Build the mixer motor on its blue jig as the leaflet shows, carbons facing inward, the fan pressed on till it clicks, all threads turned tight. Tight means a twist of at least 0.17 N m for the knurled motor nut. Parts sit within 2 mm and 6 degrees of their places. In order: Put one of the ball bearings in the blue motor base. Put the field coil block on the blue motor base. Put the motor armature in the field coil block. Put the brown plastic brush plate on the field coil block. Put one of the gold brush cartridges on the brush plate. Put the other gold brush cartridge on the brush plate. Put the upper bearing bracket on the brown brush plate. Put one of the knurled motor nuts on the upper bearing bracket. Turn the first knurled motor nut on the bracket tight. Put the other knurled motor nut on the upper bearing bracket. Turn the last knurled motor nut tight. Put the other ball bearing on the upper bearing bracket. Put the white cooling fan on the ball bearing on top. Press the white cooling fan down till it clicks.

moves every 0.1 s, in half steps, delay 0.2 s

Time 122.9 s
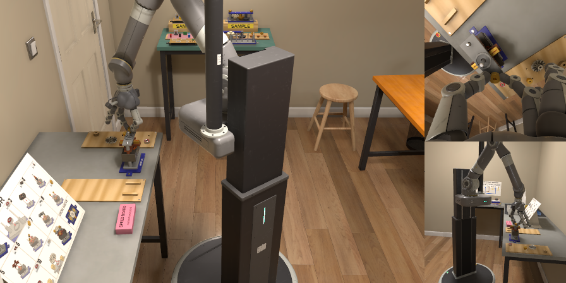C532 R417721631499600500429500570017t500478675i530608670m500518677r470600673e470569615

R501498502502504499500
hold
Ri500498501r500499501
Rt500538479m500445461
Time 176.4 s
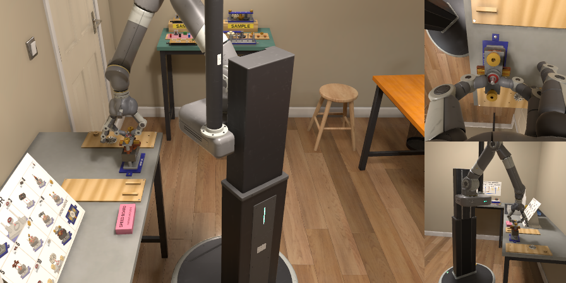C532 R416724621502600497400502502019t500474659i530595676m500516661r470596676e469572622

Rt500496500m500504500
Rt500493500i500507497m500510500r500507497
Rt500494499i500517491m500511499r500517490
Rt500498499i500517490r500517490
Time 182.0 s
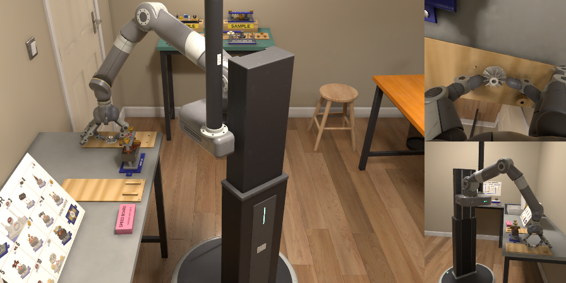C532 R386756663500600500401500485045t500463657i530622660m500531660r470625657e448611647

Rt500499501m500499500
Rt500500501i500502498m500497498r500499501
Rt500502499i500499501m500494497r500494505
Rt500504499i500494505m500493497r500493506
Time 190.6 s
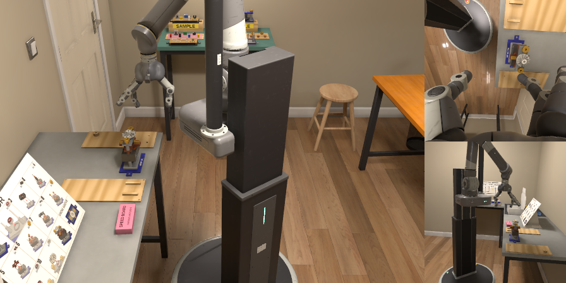C532 R445687620500600500400500501100t500437676i530624657m500560678r470622659e515552594

hold
hold
hold
hold
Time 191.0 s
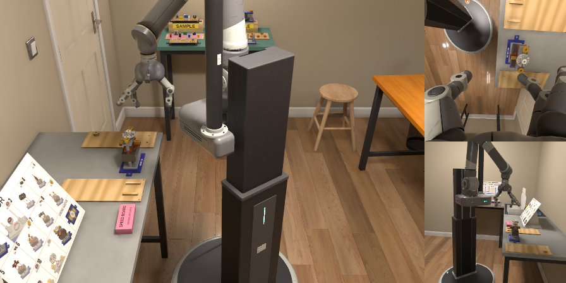C532 R445687620500600500400500501100t500437676i530624657m500560678r470622659e514552594

hold
hold
hold
hold
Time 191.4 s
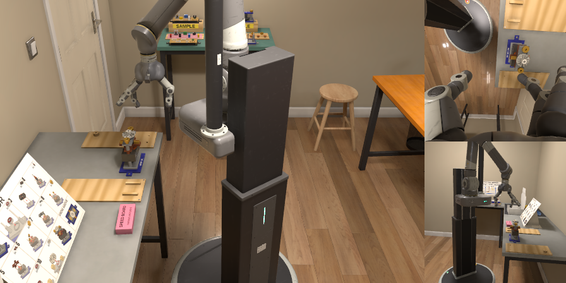C532 R445687620500600500400500501100t500437676i530624657m500560678r470622659e514552594

done
